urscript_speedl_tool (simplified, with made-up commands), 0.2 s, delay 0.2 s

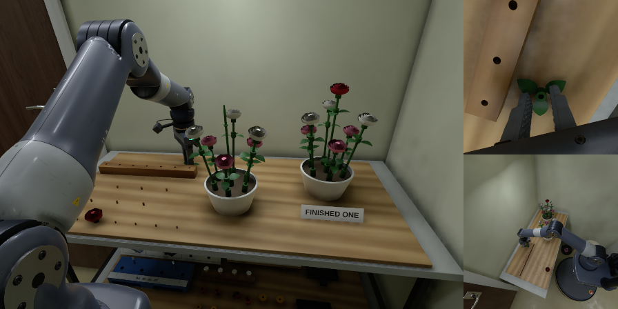R -168 442 775, 0 100 1, -50 -1 86, 25. Base. Camera 477, -2 48 88, 100 4 0

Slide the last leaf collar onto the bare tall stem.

speedl(in_tool([0.000, -0.002, 0.000, 0.00, 0.00, 0.00]), a=5)
rq_move(235)
set_base([0.000, 0.000, 0.00])
